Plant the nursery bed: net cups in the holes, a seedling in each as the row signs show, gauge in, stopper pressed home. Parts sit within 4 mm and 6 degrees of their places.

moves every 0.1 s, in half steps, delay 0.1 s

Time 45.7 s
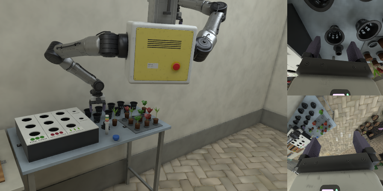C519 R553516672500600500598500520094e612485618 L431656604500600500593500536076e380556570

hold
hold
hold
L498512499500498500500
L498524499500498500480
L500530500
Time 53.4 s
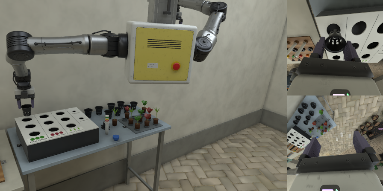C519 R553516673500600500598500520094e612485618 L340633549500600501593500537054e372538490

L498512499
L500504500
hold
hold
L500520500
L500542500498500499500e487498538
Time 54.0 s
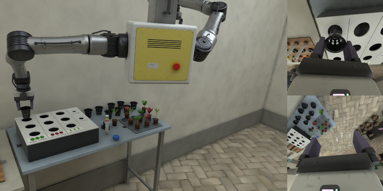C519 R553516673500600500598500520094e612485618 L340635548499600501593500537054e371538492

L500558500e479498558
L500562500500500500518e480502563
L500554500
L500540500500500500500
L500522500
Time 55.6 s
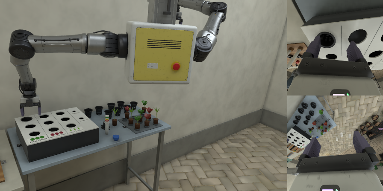C519 R553516672500600500598500520094e612485618 L347645555499600500595500532076e368538504

L577498576501516498500
L577500576501516498500
L577504576500516500500
L578504579500516500500
L578506579500516500500
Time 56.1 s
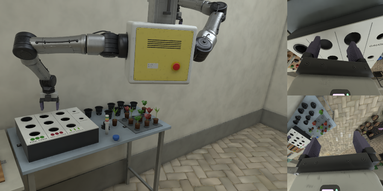C519 R553516673500600500598500520094e612485618 L366644575500600500598500518076e366541516

L577506576500516500500
L577506576500516500500
L575506576499516497500e509520582
L577506576499516497500e513516588
L575506576500516500500
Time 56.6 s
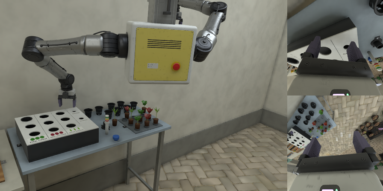C519 R553516672500600500598500520094e612485618 L387646595500600500600500503076e367547536

L575510576502516501500
L574516573500514500500
L569522569500514500500
L558530559500512500500
L541536540500508500500
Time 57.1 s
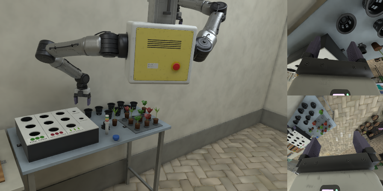C519 R553516673500600500598500520094e612485618 L406649615500600500599500490076e373554558

L525538524500506500500
L513532511
L505522504e510508514
L499510502
hold
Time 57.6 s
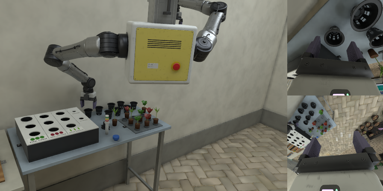C519 R553516673500600500598500520094e612485618 L412658621500600499599500485076e379560567

L498500499
hold
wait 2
L500512500
L498524499500500500479
L499530497
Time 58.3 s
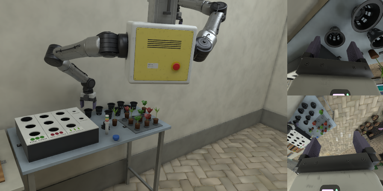C519 R553516673500600500598500520094e612485618 L412659621500600500599500485076e380560568

L501524498
L500514500
hold
hold
hold
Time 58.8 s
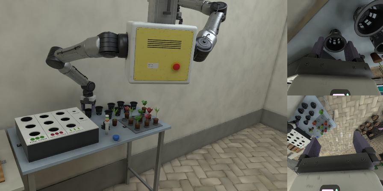C519 R553516673500600500598500520094e612485618 L412664621500600500599500485059e381563569

hold
hold
L499476497
L497450497
L491422490
L485408478e464444458
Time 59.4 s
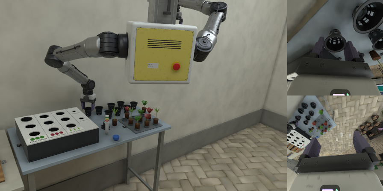C519 R553516672500600500598500520094e612485618 L412659620500600500599500485058e379560567

L472408458e459440437
L463418442
L454434426
L449448416
L443464410
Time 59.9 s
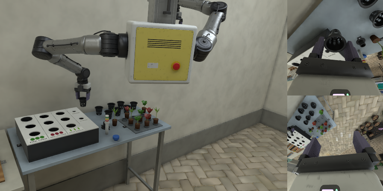C519 R553516673500600500598500520094e612485618 L404637609500600500599500485058e369547549

L441474409
L440484406500500500500
L440492406
L441498405
L441500405
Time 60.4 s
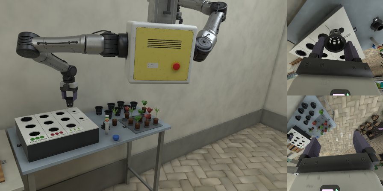C519 R553516673500600500598500520094e612485618 L389630585500600500599500485058e366540520

L441500405
L438502406e523482404
L438502406e524484409
L440502406e528484416
L440500406e530482428
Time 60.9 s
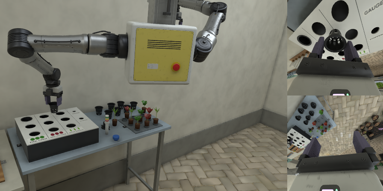C519 R553516673500600500598500520094e612486618 L373631559500600500599500485058e371535494

L440502406
L445504410
L450506421
L458510438
L468512453
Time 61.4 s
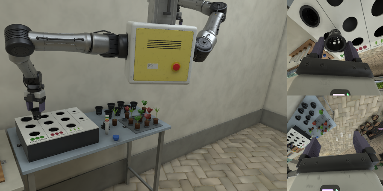C519 R553516672500600500598500520094e612485618 L358631536500600500599500485058e378530479

L480514472e506506489
L492516487e501508496
hold
hold
hold
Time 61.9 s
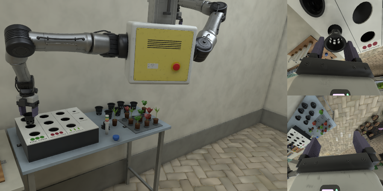C519 R553516673500600500598500520094e612485618 L354635529500600500599500485058e379531477

hold
L500522500
L498544499501500498500
L499560502
L499562502500500500514e471512558
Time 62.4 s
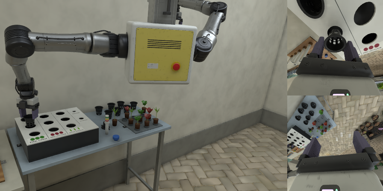C519 R553516672500600500598500520094e612485618 L354639529500600500599500485058e377532480

L500552500e474504561
L500538500e482500551
L501522498e491504526
Le497502508
hold
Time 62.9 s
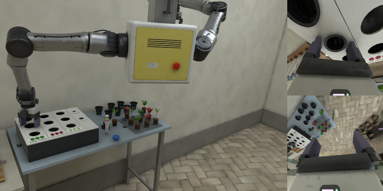C519 R553516673500600500598500520094e612485619 L354651529500600500599500485072e371534492

hold
hold
hold
L504482508
L512466519500498500504
L529464542500496500500
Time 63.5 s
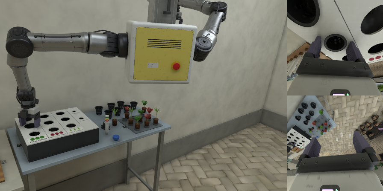C519 R553516673500600500598500520094e612485618 L354650530500600500599500485072e372534491

L547474565500496500500
L559484585500494500500
L564492589500494500500
L565496591500494500500
L565500591500494500500
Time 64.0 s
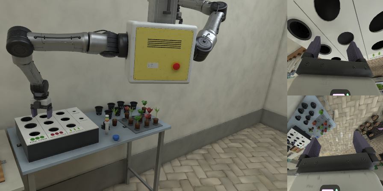C519 R553516673500600500598500520094e612485618 L366644547500600500599500489076e370534495

L563502591501494498500
L563504591501494498500
L563504591500492500500
L565504591500492500500
L565504591500494500500
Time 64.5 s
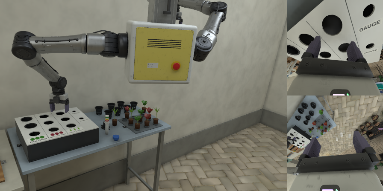C519 R553516673500600500598500520094e612485618 L383644570500600500600500495076e366541514

L563506591500494500500
L563506591500494500500
L564506589500494500500e513520600
L564506589500494500500e519520600
L561504592502494501500
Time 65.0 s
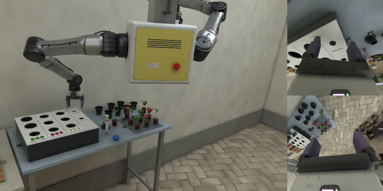C519 R553516673500600500598500520094e612485618 L400646594500600500600500501076e367548539

L564508589500494500500
L566510589500494500500
L563514591500494500500
L562516588500494500500e549524590
L558520582500494500500e551524582
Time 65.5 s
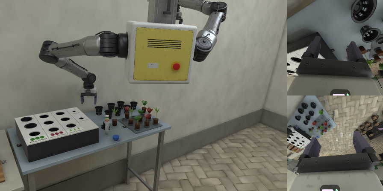C519 R553516673500600500598500520094e612485618 L416648618500600500600500507076e376555564

L550524573502494501500e550522569
L538530554
L528534535500498500500
L515528518
L504520508
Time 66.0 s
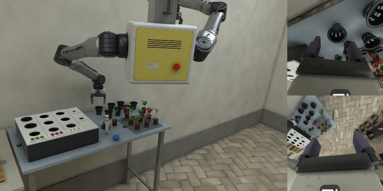C519 R553516673500600500598500520094e612485618 L428655635500600500599500511076e389562581

L497510501
hold
L502500501
hold
L500502500
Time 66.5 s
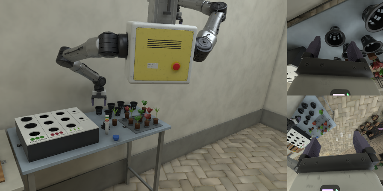C519 R553516673500600500598500520094e612485618 L428658636500600500599500511076e390563582

L500512500
L500524500500500500497
L500528500
L500526500
L500514500
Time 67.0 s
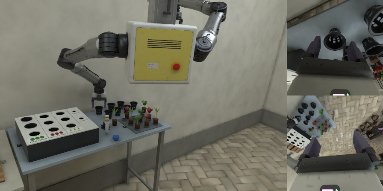C519 R553516673500600500598500520094e612485618 L428662636500600500599500511073e392566582

L500506500500500500497
L500500500
L500500500500500500497
hold
L500500500500500500497
